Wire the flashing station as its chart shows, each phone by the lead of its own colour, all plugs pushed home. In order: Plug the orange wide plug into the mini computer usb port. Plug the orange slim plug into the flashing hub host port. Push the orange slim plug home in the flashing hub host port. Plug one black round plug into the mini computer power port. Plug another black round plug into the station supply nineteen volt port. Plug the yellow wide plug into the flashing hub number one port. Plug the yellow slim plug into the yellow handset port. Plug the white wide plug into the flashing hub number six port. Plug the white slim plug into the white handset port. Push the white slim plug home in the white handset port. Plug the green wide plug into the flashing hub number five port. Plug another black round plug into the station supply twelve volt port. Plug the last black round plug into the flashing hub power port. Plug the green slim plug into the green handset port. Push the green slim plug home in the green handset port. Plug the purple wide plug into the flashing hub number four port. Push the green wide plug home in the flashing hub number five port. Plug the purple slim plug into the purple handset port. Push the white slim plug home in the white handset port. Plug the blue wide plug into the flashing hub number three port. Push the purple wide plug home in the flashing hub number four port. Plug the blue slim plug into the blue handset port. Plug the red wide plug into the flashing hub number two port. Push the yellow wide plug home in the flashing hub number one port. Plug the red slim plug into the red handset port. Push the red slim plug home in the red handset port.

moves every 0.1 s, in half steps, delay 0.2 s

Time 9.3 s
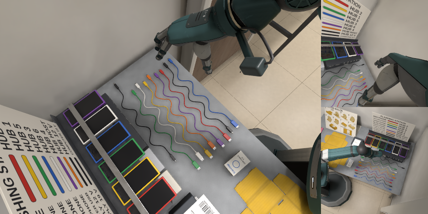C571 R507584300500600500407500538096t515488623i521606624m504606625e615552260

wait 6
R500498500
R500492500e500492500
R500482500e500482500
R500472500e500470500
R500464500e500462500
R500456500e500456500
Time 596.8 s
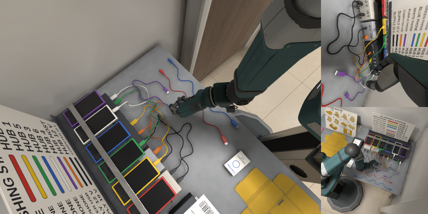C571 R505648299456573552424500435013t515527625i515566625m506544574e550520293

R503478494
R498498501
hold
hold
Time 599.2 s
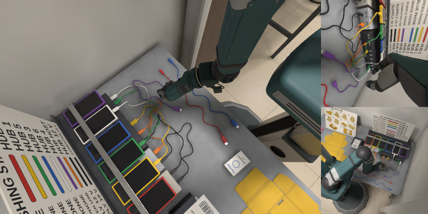C571 R495647311451572550428500430013t515527625i515566625m506544574e537516308

R549588460500488500500
R531556474
R514522488500496500500
hold
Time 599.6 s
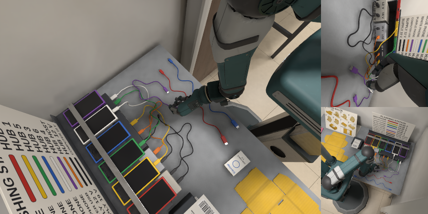C571 R505666303448572546434500425013t515527625i515566625m506544574e528537301

hold
hold
hold
hold
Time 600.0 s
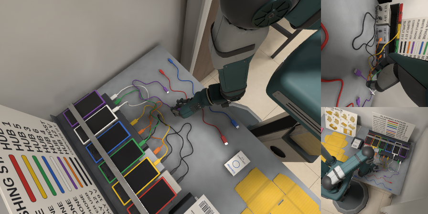C571 R506667302447572545435500424013t515527625i515566625m506544574e527541299

R486462496
R472426490500498500500
R465404487
R466406489
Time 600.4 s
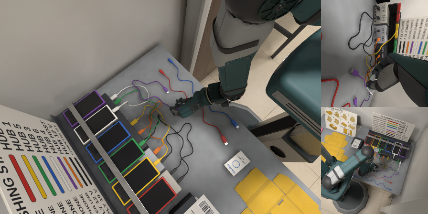C571 R505664302447572545435500424013t515527625i515566625m506544574e528538299

R465406490500498500500
R466412489
R480442493
R494478497
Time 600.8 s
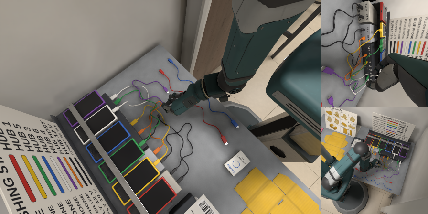C571 R497643299446572545436500423013t515527625i515566625m506544574e537516299

R498498501
hold
hold
hold
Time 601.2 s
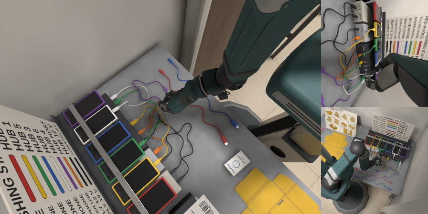C571 R495638298446572544436500423013t515527625i515566625m506544574e543509300

B497500500
B489500500
B483500500
B486500501
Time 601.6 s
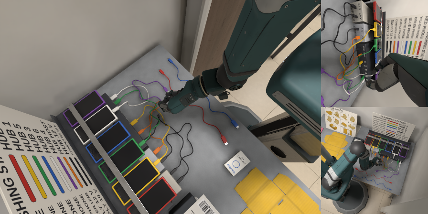C571 R495638298446572544436500423013t515527625i515566625m506544574e543509300

hold
hold
hold
hold
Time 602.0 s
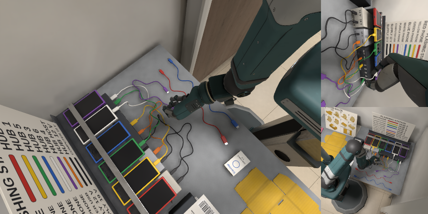C571 R499638294446571544436500423013t515527625i515566625m506544574e546509295

hold
hold
hold
hold
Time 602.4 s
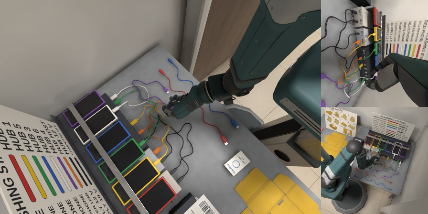C571 R498638294446572544436500423013t515527625i515566625m506544574e546509296

hold
R510538510502500504500
R520576519507500508500
R525598525508498510500
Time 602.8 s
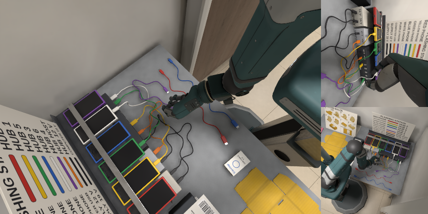C571 R498638294446571544436500423013t515527625i515566625m506544574e546509296

R524596523508498510500
R527594524508500510500
R526588522508500510500
R518558515
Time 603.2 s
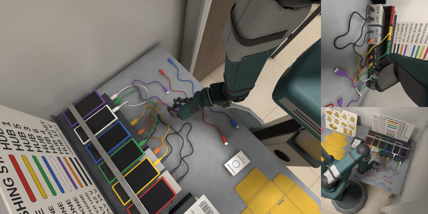C571 R503657299442566548437500423013t515527625i515566625m506544574e534530296

hold
hold
R500498500
hold
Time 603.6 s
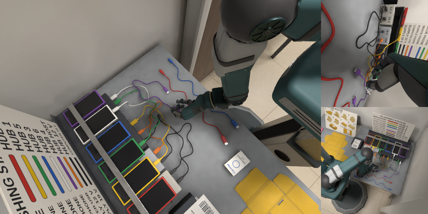C571 R505667302439562549437500423013t515527625i515566625m506544574e529546298

hold
hold
R504518498
R506534499
R506538499500498500500
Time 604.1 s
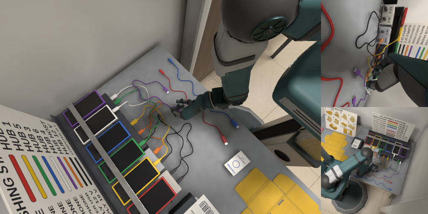C571 R505667302439562549437500423013t515527625i515566625m506544574e529546298

R504532498
R504526498
R502520499
R500516500500500500500
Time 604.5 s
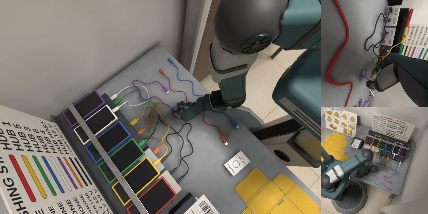C571 R506673302439562549437500422013t515527625i515566625m506544574e528553297

R500516500
hold
R500504500
Rt501506500i500496500
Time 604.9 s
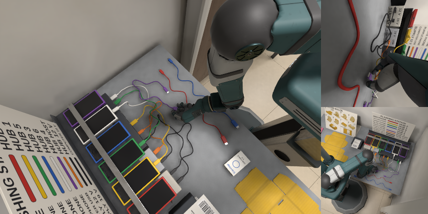C571 R507677301439562549437500422013t515527625i515566625m506544574e528557297

hold
Rt501506500i500495500
Rt501506500i501494500
Rt501506500i501494500
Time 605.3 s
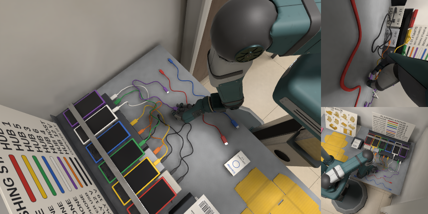C571 R507677301439562549437500422010t514530625i515566626m506544574e528557297

Rt501506500i501493500
Rt501502499i501495499
Rt501505498i501492498m500500499
Rt501507498i501490497m500500497
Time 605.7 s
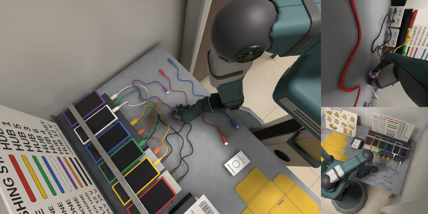C571 R507677301439562549437499422005t514534625i515564627m506544574e528557297

Ri502489497
Rm500500497
Rm500500497
Rt501506498m500500497
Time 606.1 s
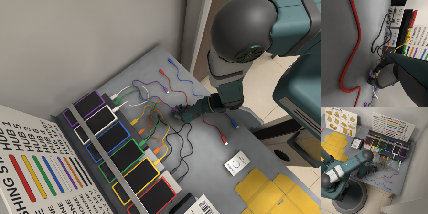C571 R506677301439562549437499422003t515536625i515564626m507544571e528557297

R499502503498502496500
R497500504487510484500m500500497
R495498503476520472500
R493498504468528467500
R493498504467532468500
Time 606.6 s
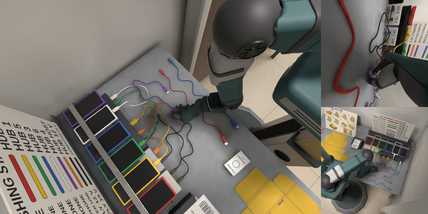C571 R506677301442566548435499424003t515536624i515563626m507544568e528555297

R493498504467534468500
R491500505466536471500
R491500505467540477500
R492502507467542482500
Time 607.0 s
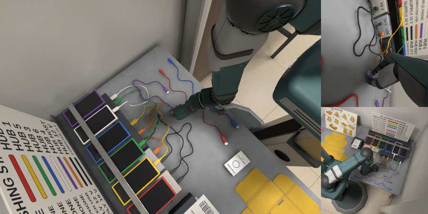C571 R506677301471588538419499441003t514535624i515562626m507544567e530543299

R490502508468544483500i501493498m500500499
R490502508467544486500
R490502508467544491500
R491504509468546492500
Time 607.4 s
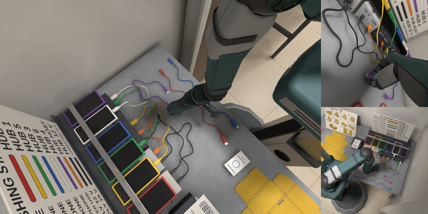C571 R505676301491597522405499467004t513533625i516560625m507544566e531537302

R490504510469546497500t504509498i500495499
R491504509468546499500
R491504509467546502500t506510498
R494504510468546504500
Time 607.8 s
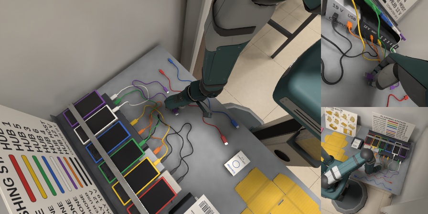C571 R503676301499600501400499499004t512533625i516560626m507544566e531536305

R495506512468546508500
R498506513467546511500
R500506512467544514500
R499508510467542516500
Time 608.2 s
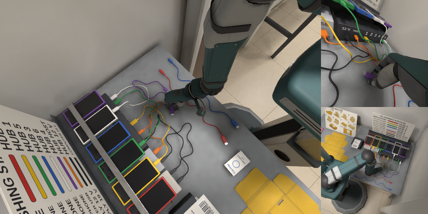C571 R502676302492598480405499531003t514534625i515561626m507544566e531538307

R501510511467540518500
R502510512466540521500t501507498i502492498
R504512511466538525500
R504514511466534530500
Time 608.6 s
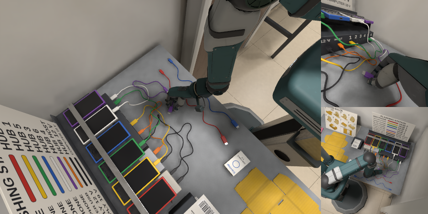C571 R502676303474589463418499557003t515535625i515562626m507544566e530543310

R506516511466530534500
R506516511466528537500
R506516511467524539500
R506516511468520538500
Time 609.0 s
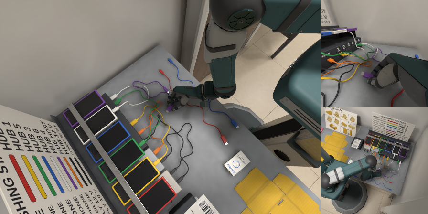C571 R502677305447570453433499574002t517535625i517561626m507544566e528555312

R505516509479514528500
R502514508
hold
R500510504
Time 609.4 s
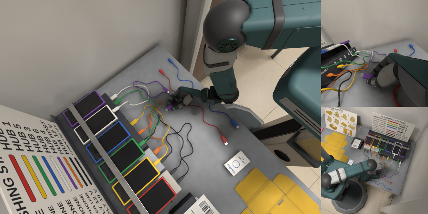C571 R502678306428547449442500581003t518534625i517560626m507544566e529572312

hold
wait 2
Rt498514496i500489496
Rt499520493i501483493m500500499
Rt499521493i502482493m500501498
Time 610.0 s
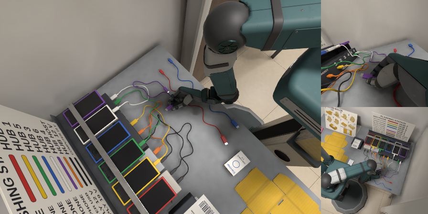C571 R502678306428547449442499582003t518533625i518560626m507544566e529573312

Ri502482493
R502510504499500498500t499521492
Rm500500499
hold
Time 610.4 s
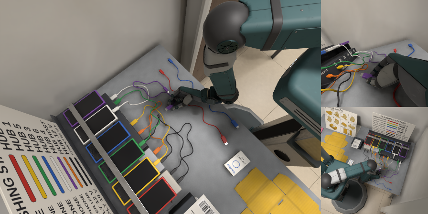C571 R502678306428547449442499582003t520534625i519559626m507545564e529573313

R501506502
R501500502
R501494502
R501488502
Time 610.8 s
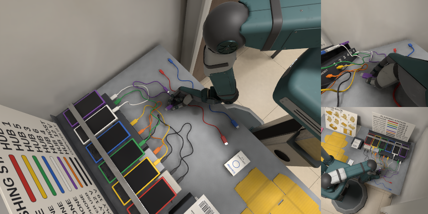C571 R502678306427546449442499582003t520534625i519559626m507545563e529574313

R501480502
R501474502t500518494i501484494m500500499
R500468500t500513496i500489496
R500478500t500510497i499491497
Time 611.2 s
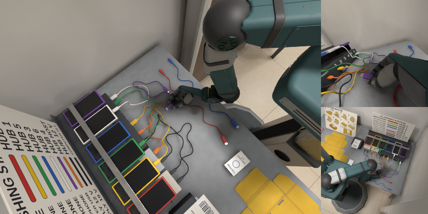C571 R502675306428547449443500582003t516534625i518560626m507545563e528571313

R500490500
hold
hold
hold
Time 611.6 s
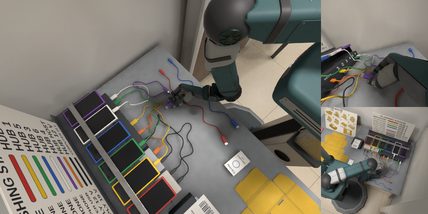C571 R502672306428547449443500582003t516534625i516560626m507545562e528567313

hold
R500500500500500500500
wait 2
R495476507500502500500
R488454516500504500500
R482442521502504499500t499510497
R478444526504504495500
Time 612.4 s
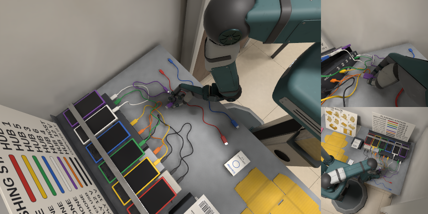C571 R502672306428547449443500582003t516534625i515560626m507545562e528565313

R465444535509504488500
R451444548514502481500
R442444557519500476500
R439448559519498472500t500511497i502489497
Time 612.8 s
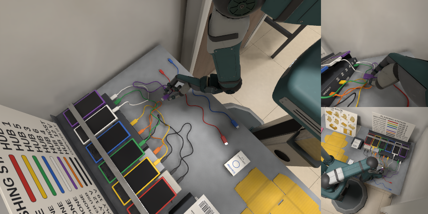C571 R498660311427550452445500583003t515534625i515560626m507545562e529549317

R438450561519496472500t500513496i502487496
R441454560517496472500t501515496i503485495
R464468538511496483500t502517495i503484494
R486486517504498491500t502518494i503482493
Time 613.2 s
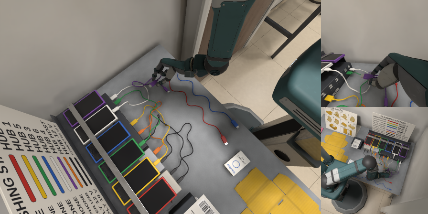C571 R486650322438567459444499583003t514534625i516560626m507545562e536527322

Rt502520493i503480492
Rt501514495i501486495
Rt501510497i501491497
hold
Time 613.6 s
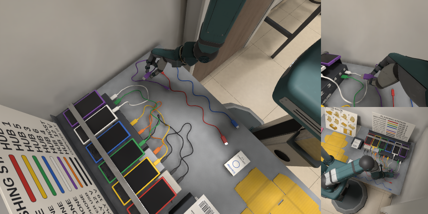C571 R480645329447576463443500582002t514535625i517560626m507545562e540520323

R501502502
Rt502510497
hold
hold
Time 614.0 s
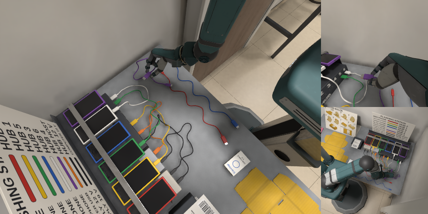C571 R480645329446576463443500582003t513534625i516560626m507545562e540521323

hold
B497500500
B486500500
B472500500
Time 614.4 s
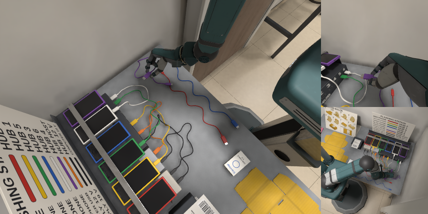C571 R480645329446576463443500582003t514534625i516560626m507545562e540521323

B457500500
R504496495501500502500 B447500500
B439500499
B437500499
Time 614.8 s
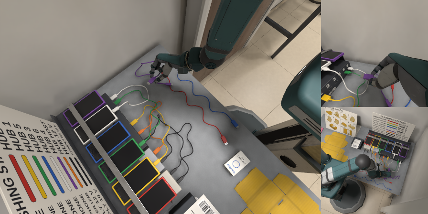C571 R487646321446576463443500582003t514534625i516560626m507545562e546521316

R501500502 B439500499
B446500500
B455500500
B468500500
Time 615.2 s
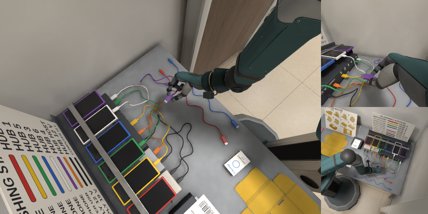C571 R503645302446576463443499582003t514534625i516560626m507545562e562521297

B483500500
hold
hold
hold
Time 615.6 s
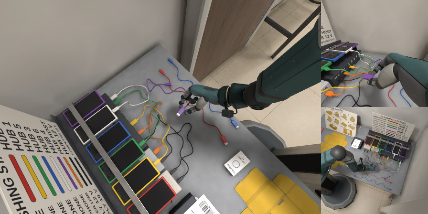C571 R512645291446576463443499582003t514534625i516560626m507545562e572521286

hold
hold
Rt503511497
hold
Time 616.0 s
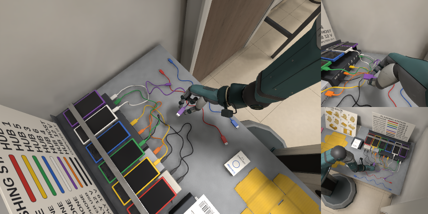C571 R512646292446576463443499582003t514534625i516560626m507545562e571521286

hold
hold
hold
R465496528497506499500
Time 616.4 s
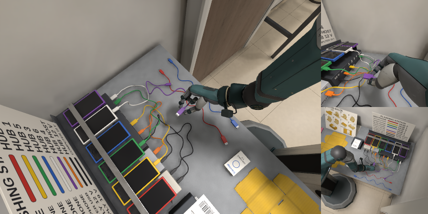C571 R512645292446576463443499582003t515534625i516560626m507545562e571521286

R432492555495512498500
R414490572492514498500t501512497i501490497
R413490575492514498500t501513496i501488496
R415488574492514498500t501515495i502486495
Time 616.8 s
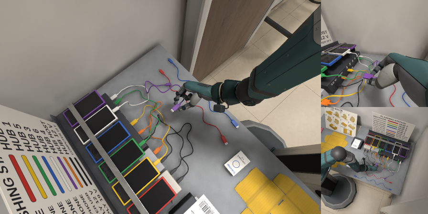C571 R505645297445575463446501584003t515534625i516560626m507545562e572522288

R417488573493514499500t501517494i502484494
R415492570495512498500t502519494i503482494
R415498565495508498500t502520493i503481493
R417502557497506499500
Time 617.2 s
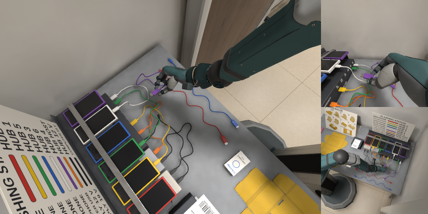C571 R489643309443574464453507588003t515535625i516560626m507545562e571526292

R422508545
R427520533
R436534521
R451548506501498502500
